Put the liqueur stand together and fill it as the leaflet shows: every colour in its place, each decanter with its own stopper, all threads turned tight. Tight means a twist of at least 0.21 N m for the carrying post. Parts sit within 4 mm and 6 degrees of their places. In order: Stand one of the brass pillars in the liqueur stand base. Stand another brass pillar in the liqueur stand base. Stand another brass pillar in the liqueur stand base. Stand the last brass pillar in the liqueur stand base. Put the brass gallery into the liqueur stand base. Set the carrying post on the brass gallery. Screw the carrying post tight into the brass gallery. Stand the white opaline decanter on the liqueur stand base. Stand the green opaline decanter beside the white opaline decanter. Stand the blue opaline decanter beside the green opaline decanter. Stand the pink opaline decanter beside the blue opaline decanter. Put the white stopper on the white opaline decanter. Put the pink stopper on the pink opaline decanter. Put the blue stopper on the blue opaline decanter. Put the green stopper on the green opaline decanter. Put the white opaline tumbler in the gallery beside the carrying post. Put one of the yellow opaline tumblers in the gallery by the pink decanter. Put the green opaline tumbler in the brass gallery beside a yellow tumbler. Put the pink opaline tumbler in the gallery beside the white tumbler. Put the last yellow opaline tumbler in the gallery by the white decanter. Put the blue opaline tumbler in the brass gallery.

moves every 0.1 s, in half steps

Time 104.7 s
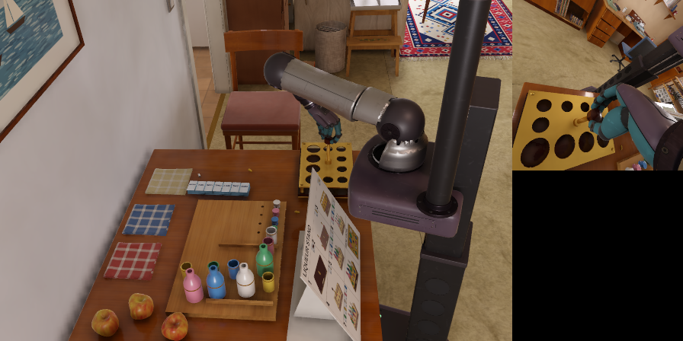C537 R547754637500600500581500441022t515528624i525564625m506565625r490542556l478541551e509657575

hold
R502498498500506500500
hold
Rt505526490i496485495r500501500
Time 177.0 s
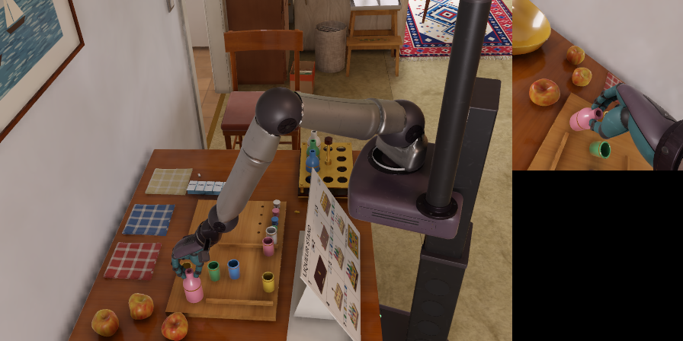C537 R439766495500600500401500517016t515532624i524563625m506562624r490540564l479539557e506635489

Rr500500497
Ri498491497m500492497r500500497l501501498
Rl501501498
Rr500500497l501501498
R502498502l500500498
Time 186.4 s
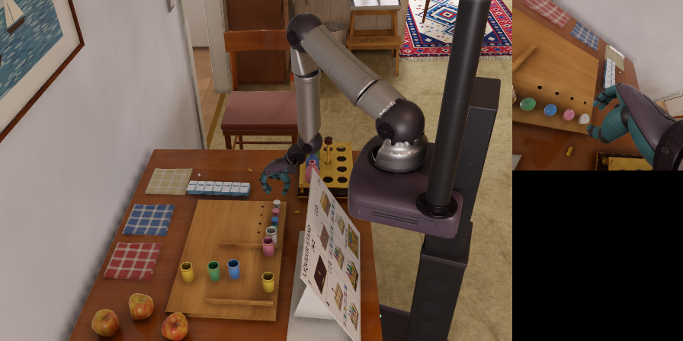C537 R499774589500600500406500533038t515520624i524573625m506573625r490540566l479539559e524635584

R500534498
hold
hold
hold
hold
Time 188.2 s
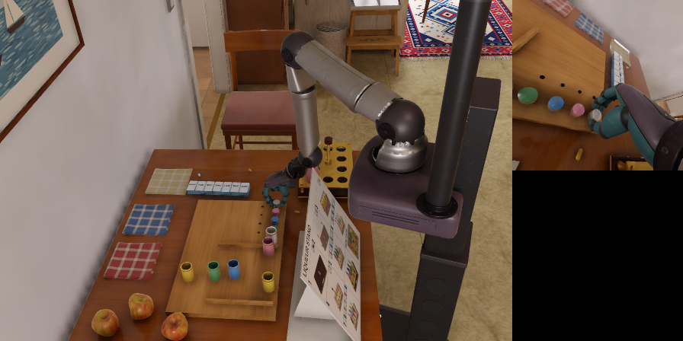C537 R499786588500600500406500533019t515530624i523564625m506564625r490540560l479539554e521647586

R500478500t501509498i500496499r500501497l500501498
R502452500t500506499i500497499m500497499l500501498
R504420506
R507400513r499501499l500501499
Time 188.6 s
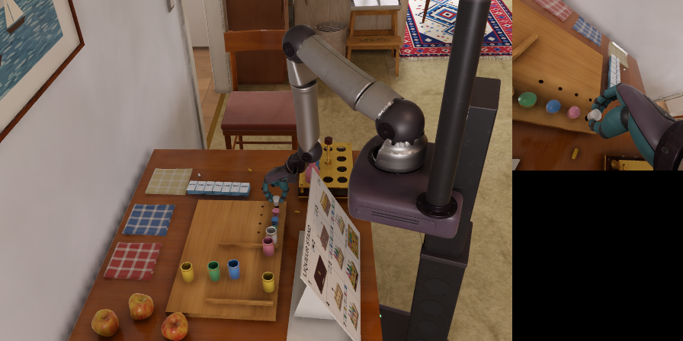C537 R499781589500600500406500533018t515531624i524563625m507564625r490541558l479540552e523640585

R514390527500502500500
R525390542500504500500t501507498m499496499r499501499
R535400563500506500500
R542416580500506500500
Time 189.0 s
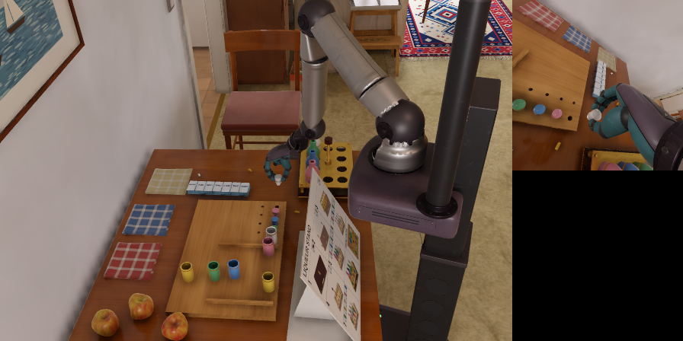C537 R502762594500600500406500535018t515531624i524563625m506564625r490542557l478541551e535621583

R549436594498506500500
R552452602498506500500
R558468609500508500500
R559478611500508500500e584500533
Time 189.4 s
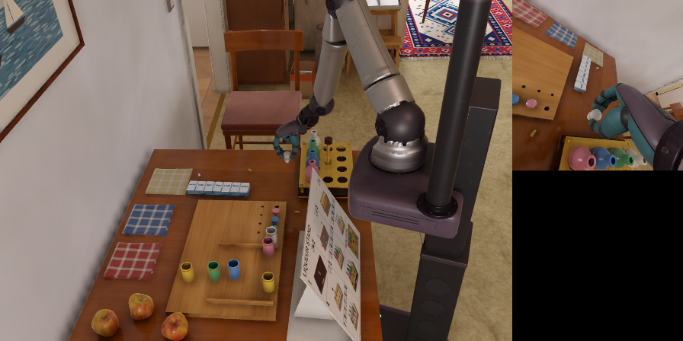C537 R511751613500600500408500539018t516531624i524564625m506564625r490542557l478541551e553614587

R557488611500508500500e574512534
R557494613500508500500
R557498611500508500500i499496499r500501499
R559500611500508500500
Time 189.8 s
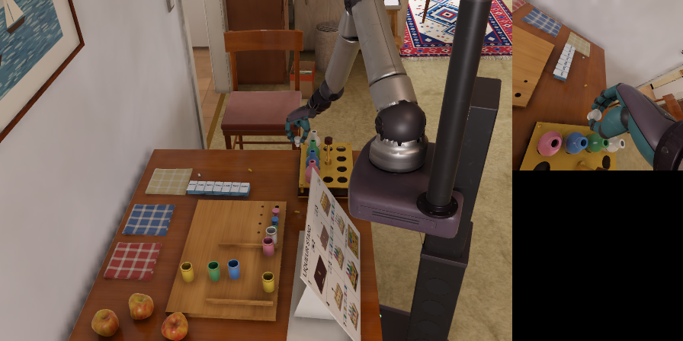C537 R520749630500600500410500543018t516531624i524564625m506564625r490542557l478541551e564617593

R558502609500508500500
R554504605502508500500t500508498m500495498
R549506592502506500500t501510498i499495499
R542506580502506500500t501510497
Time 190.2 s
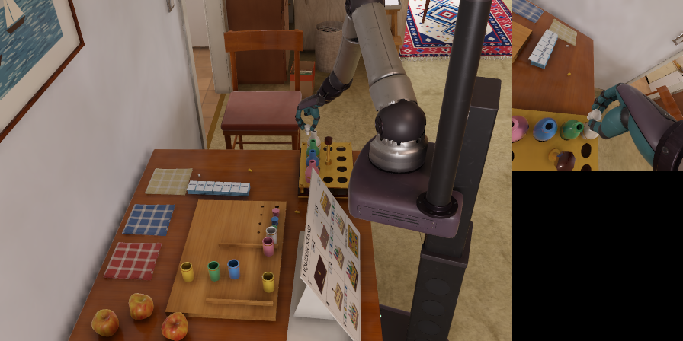C537 R530750652500600500412500547018t516531624i523563625m506563625r490543556l478541551e565623597

R531512559
R521516540500504500500
R513514519t500506499i500496499m501496499
hold
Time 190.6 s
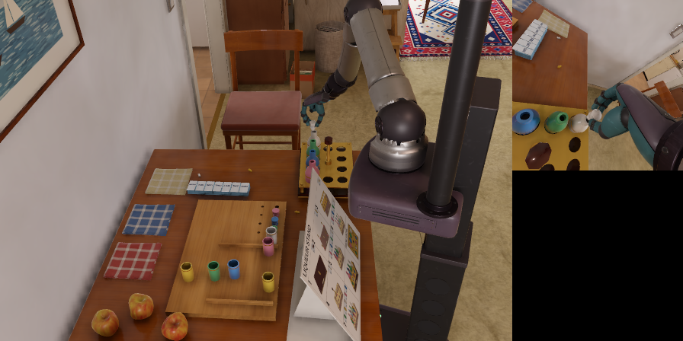C537 R535753660500600499413500549017t516531624i523563625m506563625r490543556l478541551e564629600

R502500500502500500500
Rt500507498
hold
hold
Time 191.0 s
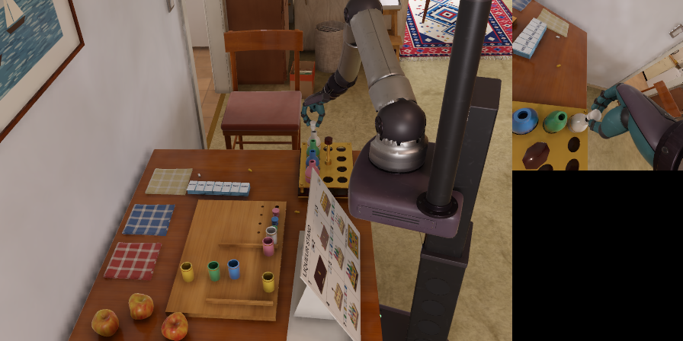C537 R535753661500600500413500549018t515530624i524563625m507563625r490543556l478541551e565629601

hold
hold
R502498496
hold
R502496496
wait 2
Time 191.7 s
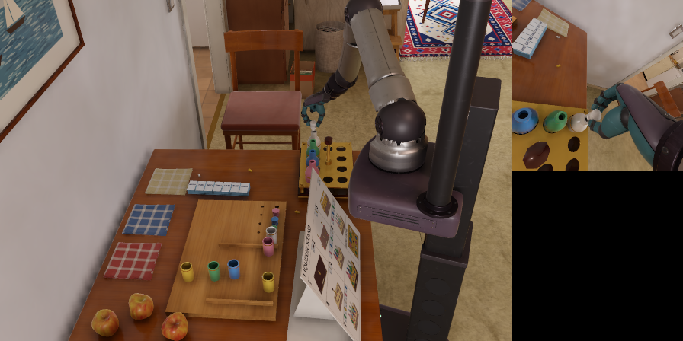C537 R535753661500600500413500549018t515530624i524563625m507563625r490543556l478541551e565629601

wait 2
R504500498
R506504498
R506506496
R502508496
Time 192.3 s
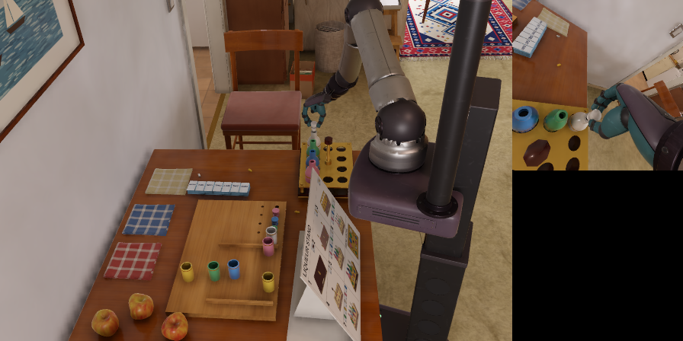C537 R536754661500600500413500549018t515530624i524563625m507563625r490543556l478541551e565629601

R500508498e508506505
R500508498
R502508498
R502508496
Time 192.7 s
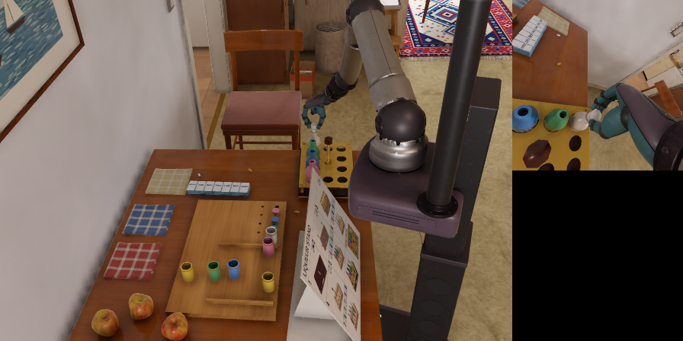C537 R536756661500600500413500549018t515530624i524563625m507563625r490543556l478541551e566631602

R500510496
R500510498
R500512498
R502510498
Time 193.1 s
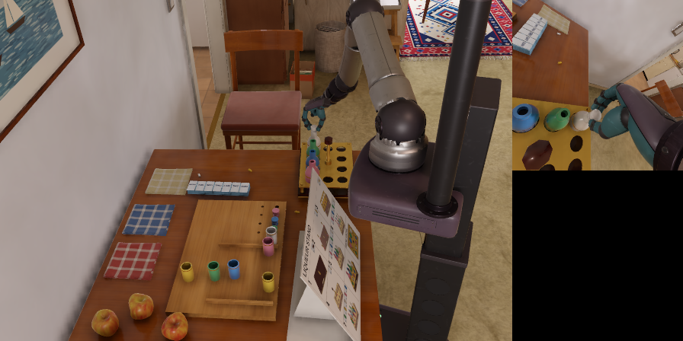C537 R536758661500600500413500549018t515530624i524563625m507563625r490543556l478541551e566632603

hold
R502498496t501509498i499496499m499496498
hold
hold
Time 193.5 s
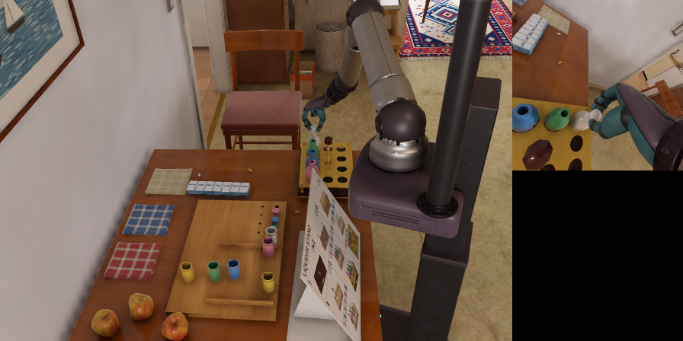C537 R536758661500600500413500549018t516531624i523563625m506563625r490543556l478541551e566632603

R500498498
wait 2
Rt501505499i499497499m500497499
R502496496t500501500i500499500m500499500
R502492496t500498500i500502500m500502500
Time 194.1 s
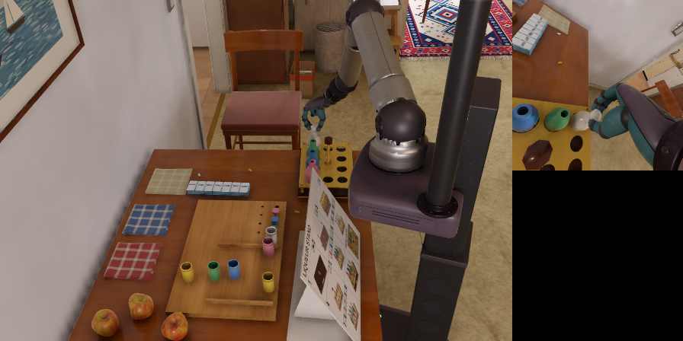C537 R536758661500600500413500549019t516530624i523563625m506563625r490543556l478541551e566632603

R500486496500502500500t500496500i500504500m500504500
R495472488500510500500t500492500i500508500m500509500r500499501l500499501
R488460473500518500500t500492500i500508500m500508500r500499504l500499504
R480458454500530500500l500499503
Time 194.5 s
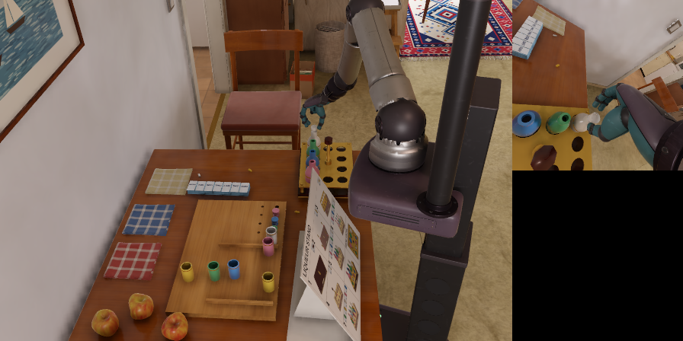C537 R534753658500600500417500555035t515522624i523572625m506572625r490541559l478540554e566628600

R475466440500538500500r500499507l501499506
R471478430500542500500
R472486428500540500500r500499505l501499504e441458457
R470490425498540500500r500500502e394464443
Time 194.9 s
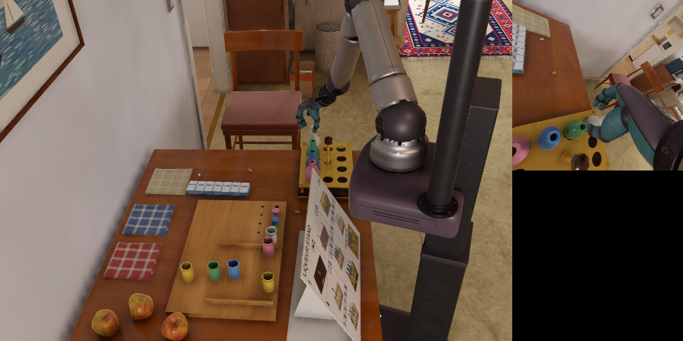C537 R529749647500600500432500574038t515520624i523573625m506573625r490540565l479539559e564619594

R468490427500542498500e367472431
R468490427500546498500r500500501e364480419
R470492425500546498500e367488411
R470494425500546500500e373496404
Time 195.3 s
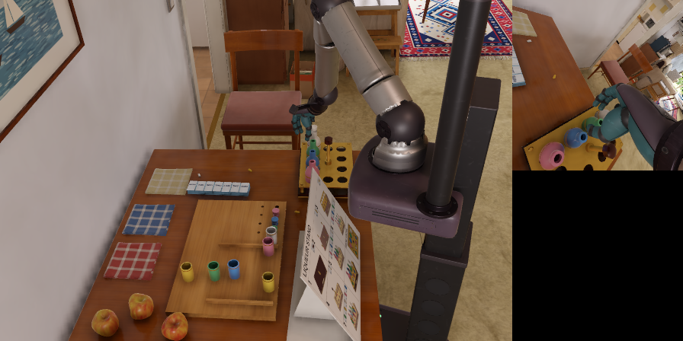C537 R524748634500600499454501589038t515520624i523573625m506573625r490540566l479539559e541615581

R468494425502546500500e380502394
R468496425502546500500e387508385
R468498425502546500500
R468500425500546500500
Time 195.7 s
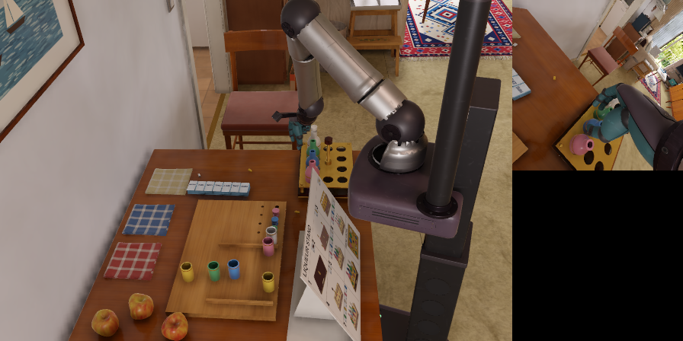C537 R518748621500600500480500598038t515520624i523573625m506573625r490540566l479539559e521615562

R468502425500546498500
R466504425500546498500
R466506423500544500500
R466510425500544500500
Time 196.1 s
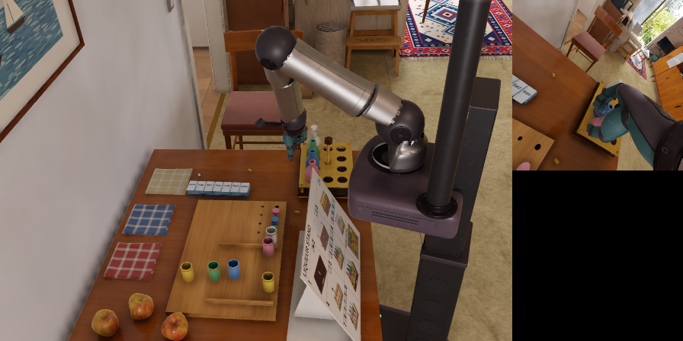C537 R512748608500600500508500600038t515520624i523573625m506573625r490540566l479539559e506622536

R468512427500544500500
R465518429500546500500e463600329
R465522429500546500500e480602344
R469528431500546500500e492602369
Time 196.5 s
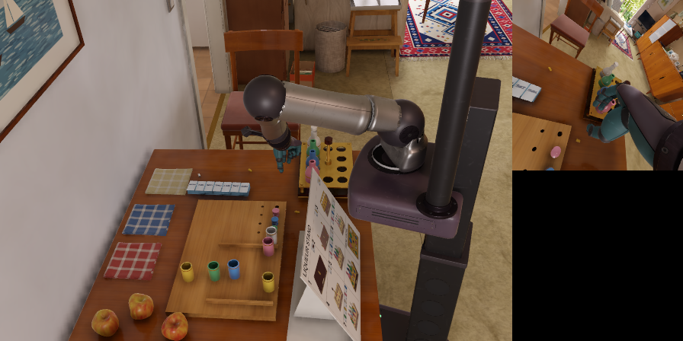C537 R506752595500600500535500594038t515520624i523573625m506573625r490540566l479539559e499638506

R473534434500544500500e502596394
R475542438500544500500e504588422
R476550444500544500500e505582442
R480558452500544500500
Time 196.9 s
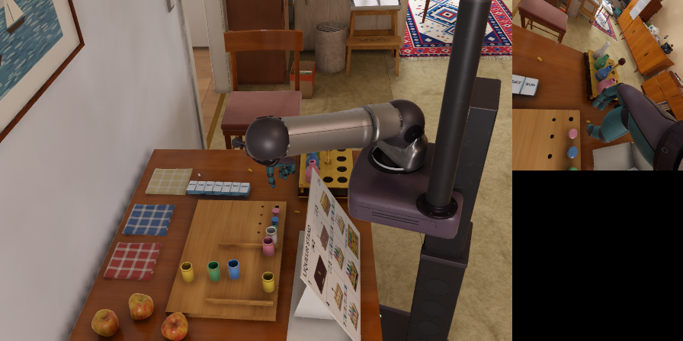C537 R501758585500600500556500583038t515520624i523573625m506573625r490540566l479539559e500654490

R483566461498544500500
R488570469498544500500
R492574479498544500500
R497570488500534500500
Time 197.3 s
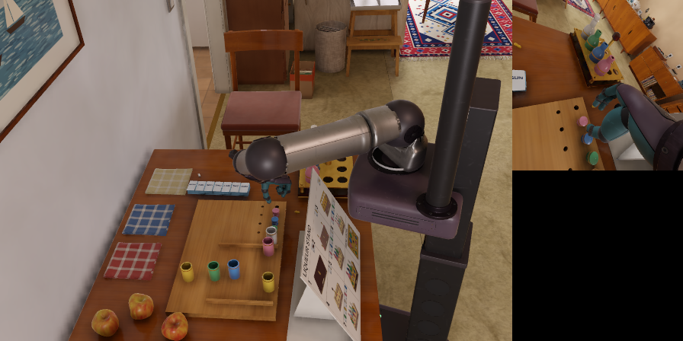C537 R499770579500600500576500565038t515520624i523573625m506573625r490540566l479539559e498667489

R498560494498520500500
R502540496
hold
R502506500
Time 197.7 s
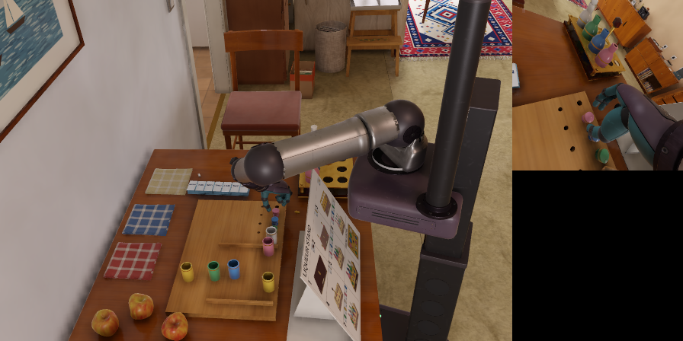C537 R498779578500600500582500558038t515520624i523573625m506573625r490540566l479539559e497673492

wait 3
R502498500
hold
R502498502
hold
R504500504
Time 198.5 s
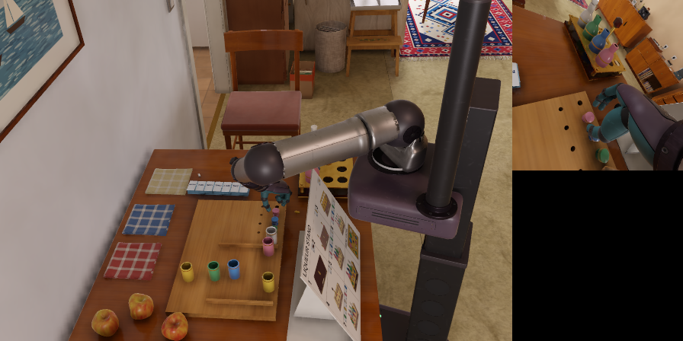C537 R498779578500600500581500558038t515520624i523573625m506573625r490540566l479539559e497673493

hold
hold
hold
R502518500t500508500i500493500m500492500
R502536502t500512500i500489500m500489500
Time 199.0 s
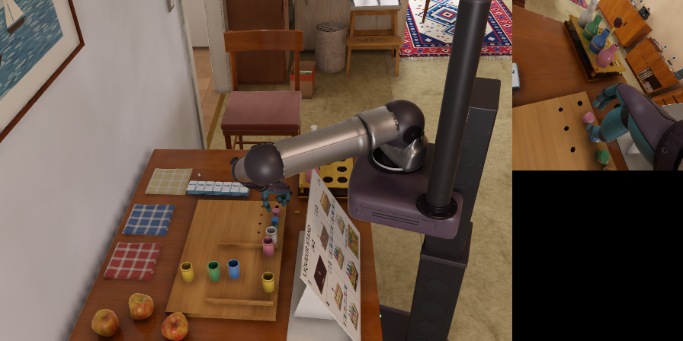C537 R498779578500600500581500558035t516522624i523572625m506571625r490540566l479539559e497673493

R502542502t500502500i501500500m500499500
R502532502t500506498i500498499m500498499r500500498l500500499
Rt499500500i500499500m500499500r500499500l500500501
Rt500506499i499495500m500495500r500500499l500500499
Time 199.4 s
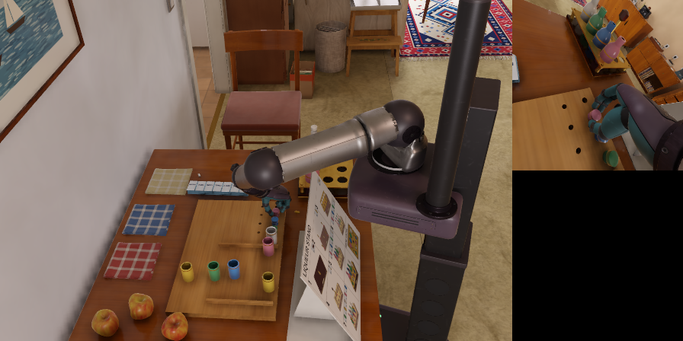C537 R498786578500600500581500558022t515529624i524566625m506566625r490540565l479539559e497678494

Rt500508498i499494499m500495499r500500497l500501498
Rt501510497m500495498l501500497
Rt501510498i500495499m500495498r500500497l501501497
Rt501509498r500500497
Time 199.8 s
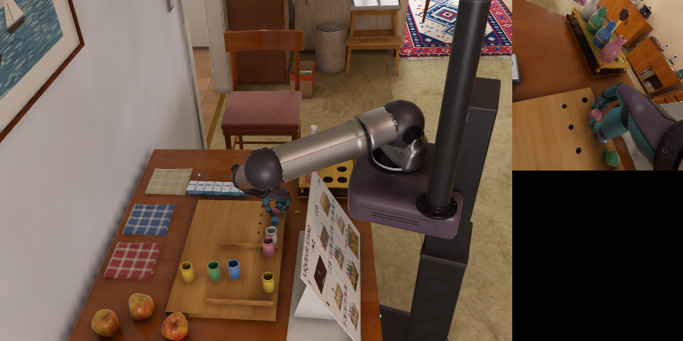C537 R498786578500600500581500558018t515531623i523564625m506563625r490540562l479539556e497678494

Rl501501498
R502496502r500500497l500500498
R502474502l500500498
R504448502500496500500r500501497l500500498e506470480
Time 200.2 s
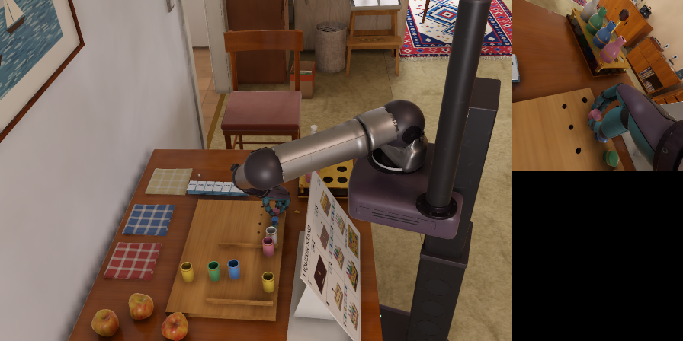C537 R498785578500600500581500558017t515531624i524563625m506563625r490540559l479540554e497677494

R506420502500484500500e508444471
R508404507500468500500r500501498l500501498e515428463
R513398513500458500500
R522396522502454500500
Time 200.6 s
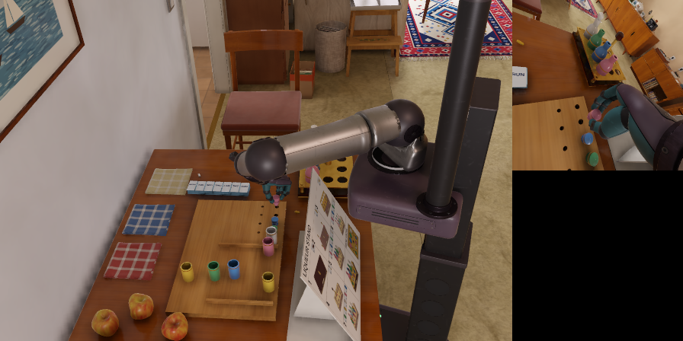C537 R499769579500600500572500570017t515531624i524563625m506563625r490541557l478541552e499665489

R534404533502452500500r500501499l500501499
R543414543500452500500
R552430558500452500500
R561448567500454500500t501510498i499494499m500495499r499502500
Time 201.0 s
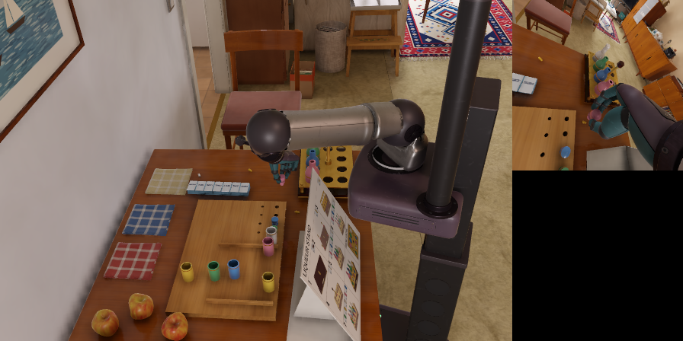C537 R505754586500600500548500587017t515531624i524563625m506563625r490542556l478542551e500647492

R568468574500454500500
R574482578500454500500
R574494580502454500500
R574498580502454500500
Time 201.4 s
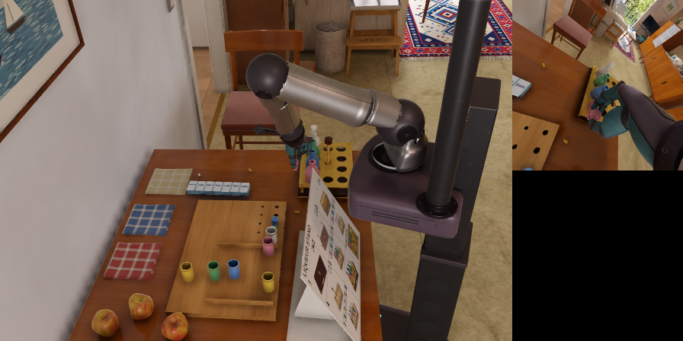C537 R517750599501600499522501597017t515531624i524563626m506563625r490543556l478542551e502627522

R568502576502454502500t501508497i499496498m500496498
R563504571502458502500t501507498
R552512556500466502500
R537518539500476502500t501509498i499495499
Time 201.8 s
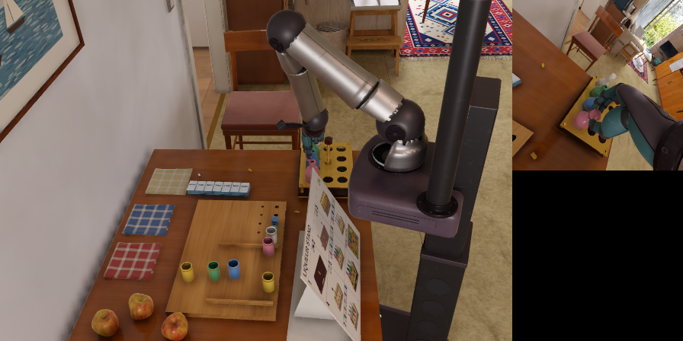C537 R527751611501600500499500600018t515530624i524563625m506563625r490543556l478542551e514619555

R520516522500486502500t500510498
Rt500511497m500496499
hold
hold
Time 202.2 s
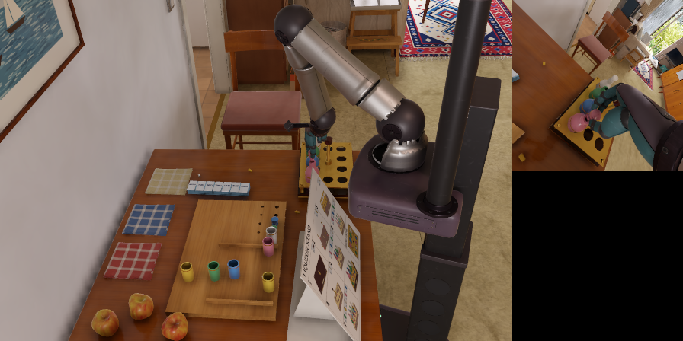C537 R531753615500600500490500600017t515531624i524563625m507563625r490543556l478542551e517620562

hold
Rt501509497m499494497
R504502498
R502504498
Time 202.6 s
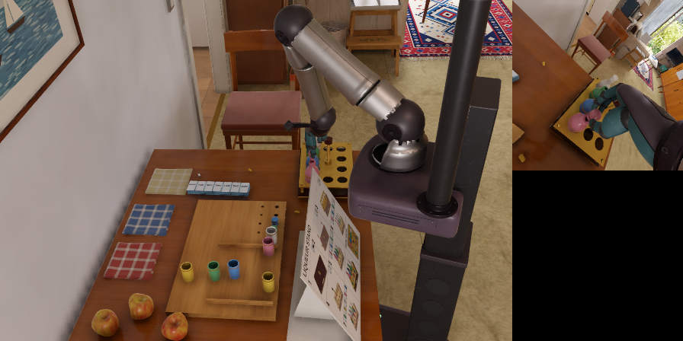C537 R531753615500600500490500600017t515531624i523563625m506563625r490543556l478542551e517620562

R502508498
R502508500m500496498
R502510500
R502510500
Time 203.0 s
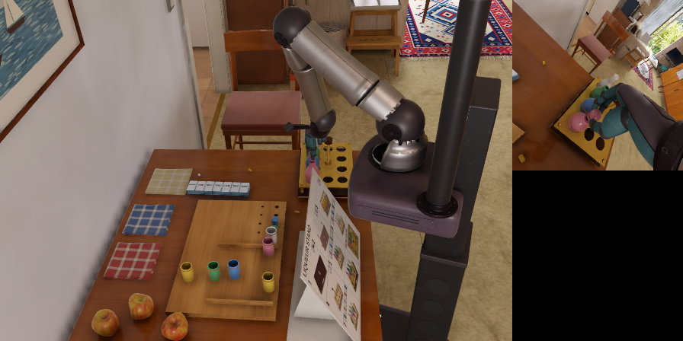C537 R531755615500600500491500600017t515531624i523563625m506563625r490543556l478542551e516622563

R502510498
R502510500
R502510500
R502512500
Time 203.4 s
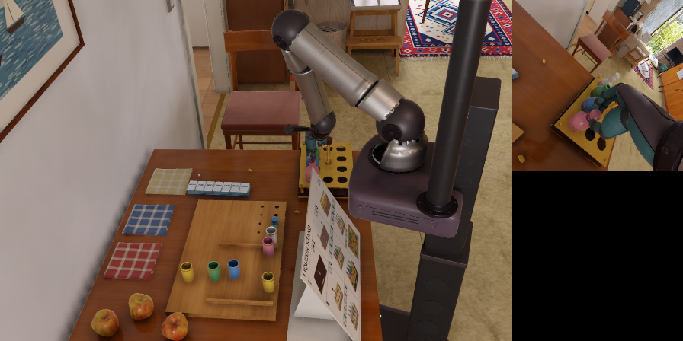C537 R531757615500600500491500600017t515531624i523563625m506563624r490543556l478542551e515623564

R502512498
R502510498
hold
R502498500
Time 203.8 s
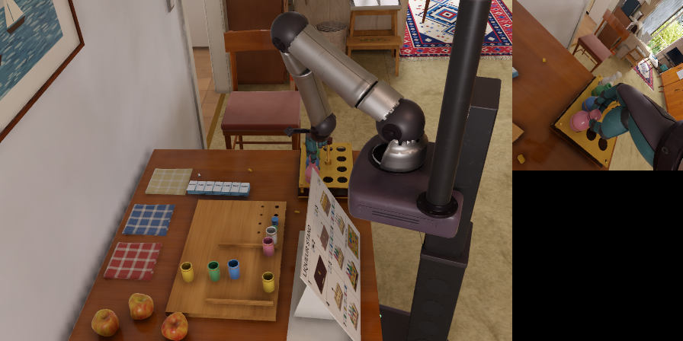C537 R531758614500600500491500600017t515531624i523563625m506563624r490543556l478542551e515625565

hold
hold
hold
hold
hold
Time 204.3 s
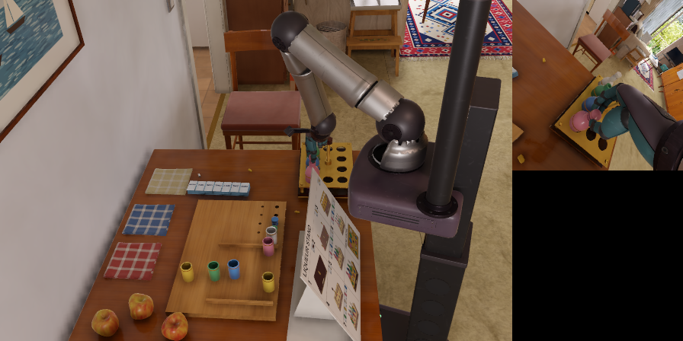C537 R531758615500600500491500600017t515531624i523563625m506563624r490543556l478542551e515625565

Rt501507499i500496499m500497500
R500498500t500502500i500499500m500499500
R500494500t500499500i500501500m500501500
R500488498t500497500i500504500m500504500
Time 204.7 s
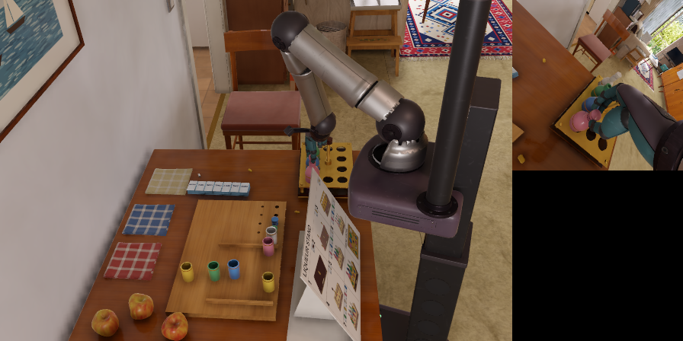C537 R531758615500600500491500600019t515529624i524564626m506563625r490543556l478542551e515625565

R497468492500506500500t500495500i500507500m500506500
R489450481500516500500t500491500i500509500m500509500r500500503l500499501
R473440458500528500500t500493500r500498506l501498505
R457444434500538500500r501496505l500498504
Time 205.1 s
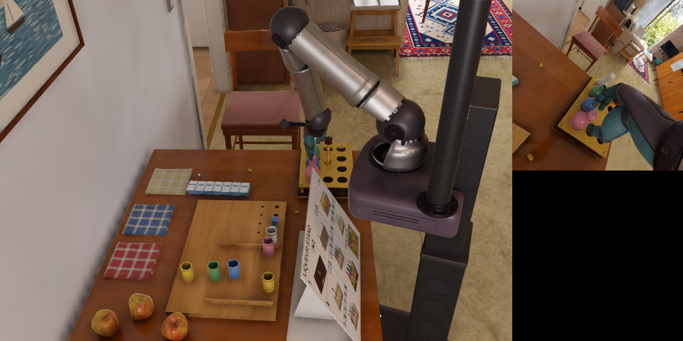C537 R528750611500600500501500600037t515521624i524573626m506573625r490542560l478540554e514618555

R444460417500542500500r500498505l501499506
R439474411498542500500r500500502
R437488409498542500500r500501503l501499504
R433494408500542500500r500500502l500500502e470618249
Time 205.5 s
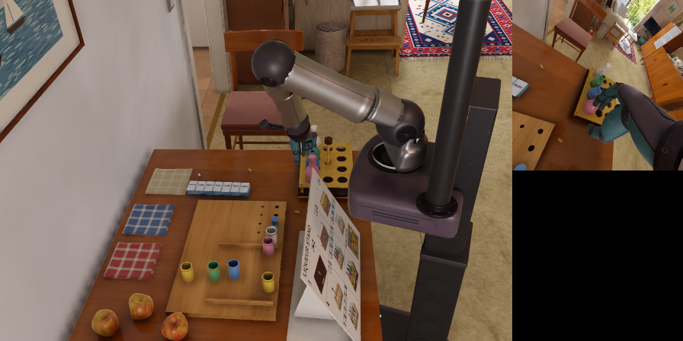C537 R518745595500600499527501596038t515520624i524573625m506573625r490541564l479539559e504623519

R429504406502544500500l500500501e494636269
R429516404502546500500r500499501e515634313
R435536409500548500500e521624365
R442558417498548500500
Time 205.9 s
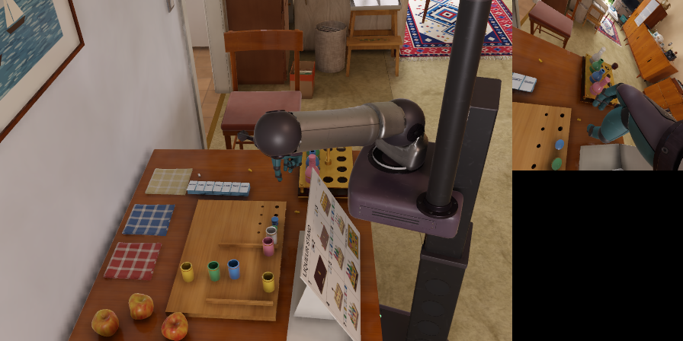C537 R506748580499600500549500587038t515520624i524573625m506573625r490540566l479539559e505646483

R451580430498548500500
R462598445498548500500
R475606462498546498500
R486604477498542500500
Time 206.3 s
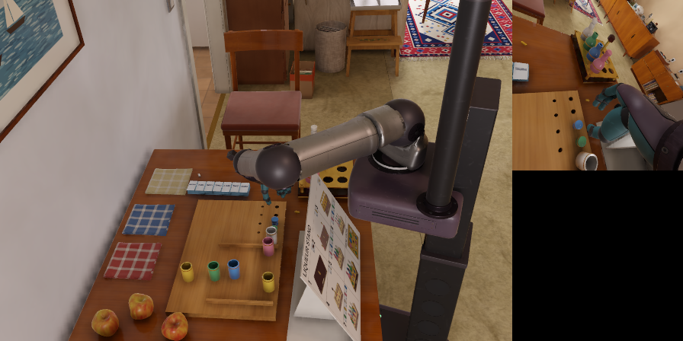C537 R498763569500600500572500569038t515520624i524573625m506573625r490540566l479539559e505663478

R493592487498532500500
R498574494498520502500
R500550498e495540512
R502526500e500522502
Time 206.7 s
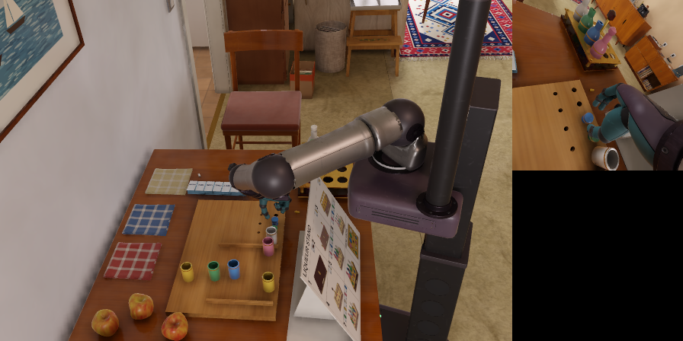C537 R497778568500600500582501557038t515520624i524573625m506573625r490540566l479539559e502674483

R502510500500500500500e502510496
R502500500
hold
hold
hold
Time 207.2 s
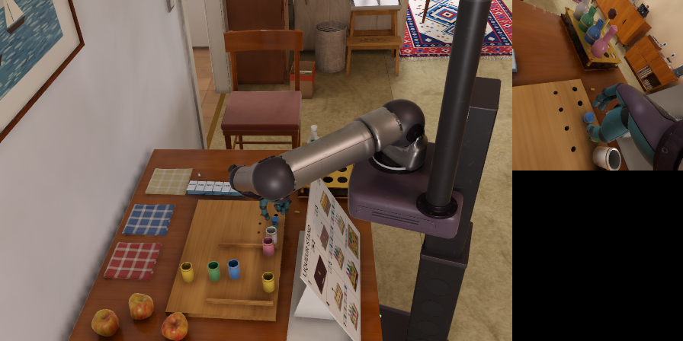C537 R497779568500600500582500558038t515520624i524573625m506573625r490540566l479539559e502675483

R502520502t500506500i500494500m500495500
R502538502t500512500i500488500m500489500
R502544502t500503500i500497500m500498500
R502530500t501505499i500497499m500498499r500500499l500500499
